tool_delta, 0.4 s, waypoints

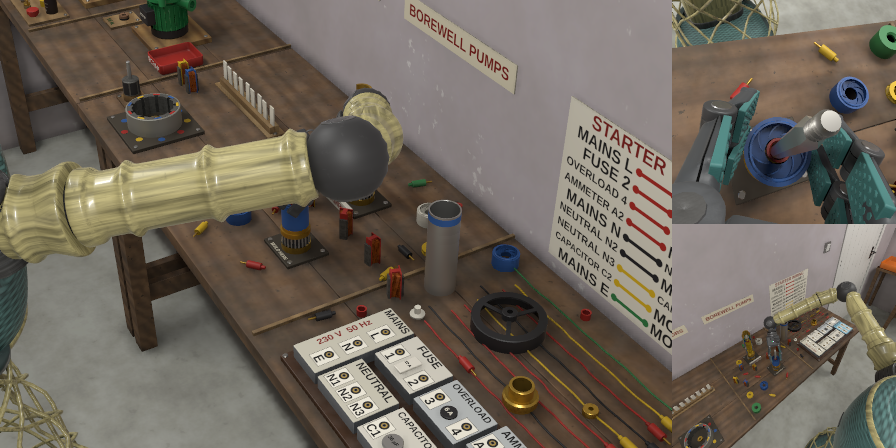R -92 1119 1609, -62 78 0, 1 0 100, 52. Base. Camera 1248, 0 59 80, 100 1 0

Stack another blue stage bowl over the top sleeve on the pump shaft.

R499500501500500500514 B500500500
